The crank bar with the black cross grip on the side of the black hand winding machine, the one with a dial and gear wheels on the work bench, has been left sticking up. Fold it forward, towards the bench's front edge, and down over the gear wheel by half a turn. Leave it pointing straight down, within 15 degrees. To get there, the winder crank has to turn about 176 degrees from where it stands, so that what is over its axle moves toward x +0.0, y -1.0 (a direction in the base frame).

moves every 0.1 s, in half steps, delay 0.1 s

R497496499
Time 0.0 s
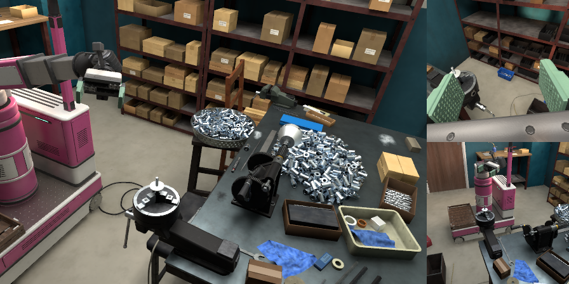C533 R436601441515514402402486483094e407601500

R505498497505500497500
R517500493514498492500
R540504486528496484500
R563506478544496477500
R584510473558496472500
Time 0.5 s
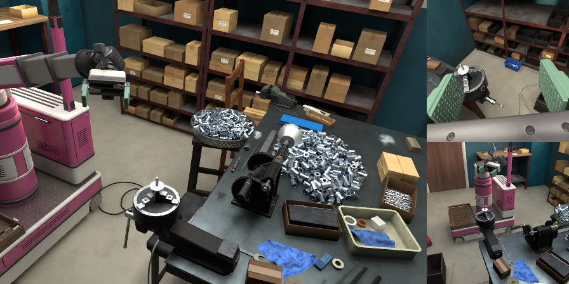C533 R444603438519530407402500480094e413595495

R598516470566494467500
R605520470571496467500
R608522471572496468500
R608526471567498471500
R608528471563500473500
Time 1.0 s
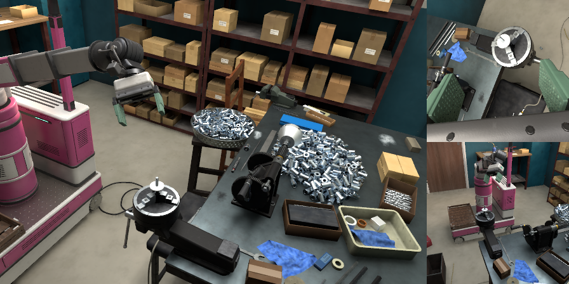C533 R474610430538573443409541492094e433582472

R605530470558500476500
R603532471553502479500
R601534471544504484500
R600538469537506488500
R599542467531508489500
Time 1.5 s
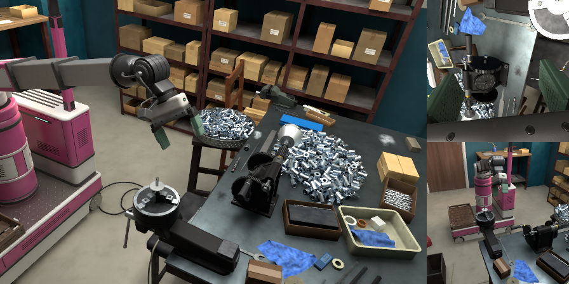C533 R499619422548583472416553513094e455584449

R596544466524512493500
R591546467517512497500
R588546469511512499500
R577544470508512498500
R563540473506512499500
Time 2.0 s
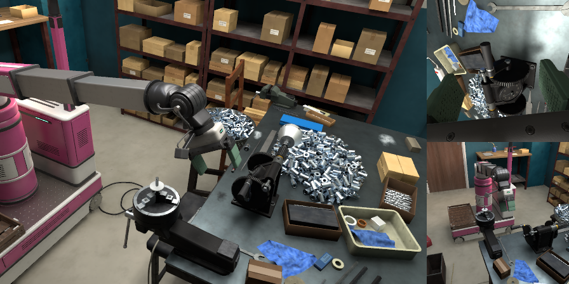C533 R525633413549585479421553531094e478594437

R545530479504510500500
R532520487503506501500
R515508494
R503500498
hold
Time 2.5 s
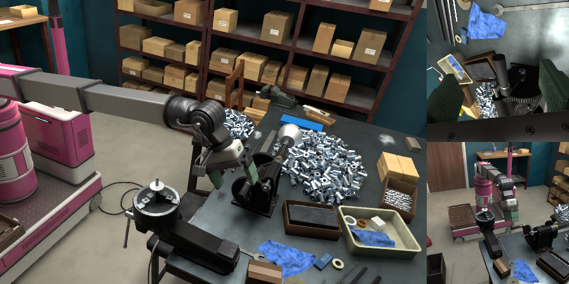C533 R531638410547585478422552535094e486599434

hold
R497496499
hold
R496494498
R495492498
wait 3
R505508502500500500476
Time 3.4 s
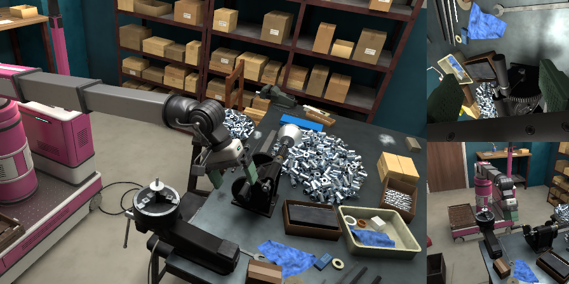C533 R530637410547585478422552535094e486599434

R515520503500500500460
R523534503500498500460
R526542501502498499478
R524540498
R520530495499500498496
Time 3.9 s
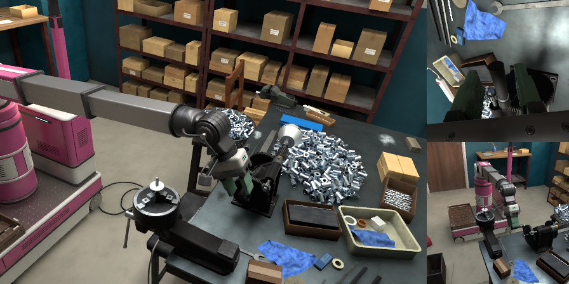C533 R536647410548585480422552535040e491607433

R511518496
R506510499
hold
hold
R497496499500500500478
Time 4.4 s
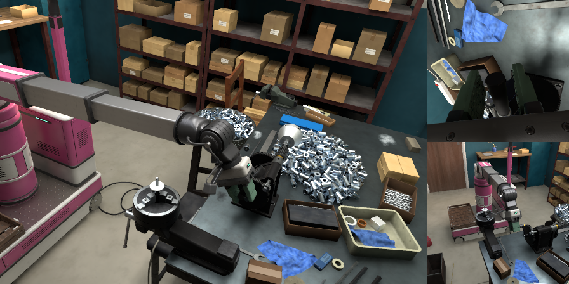C533 R538650410548585479422552534023e493610433

hold
hold
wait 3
R490496503
R479498507501500502500
R464504514503500505500
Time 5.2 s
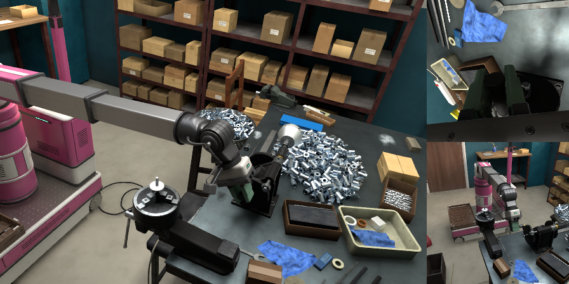C533 R537650410548585479422552534019e492610434

R453512518505500509500
R446524522506500515500
R446534522509500520500
R451544519512500525500
R457550517513500527505
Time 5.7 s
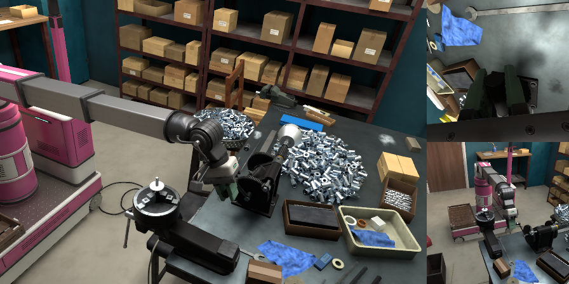C533 R526656415538591483417542537020e486614436

R466558513512500530500
R475560509512500530500
R487564505512500530500
R496566500511500528500
R509564495511500524500
